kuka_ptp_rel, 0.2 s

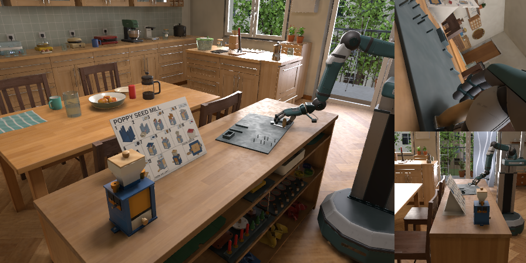R joints 61 68 103 -55 -21, 359 -536 833, 4 -52 -85, 67 -62 41, 40, tips 11 19 124, 24 74 126, 7 74 126. Torso joints 739. Base. Camera 1845 69 1474, -69 -59 -42, -65 76 1

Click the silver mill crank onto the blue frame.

PTP_REL {A1 -0.72, A2 -0.19, A3 -1.59, A4 2.87, A5 5.11}
GRIP(40.9)
SET_thumb({thumb_x 1.3, thumb_y -0.1, thumb_z 0.2})
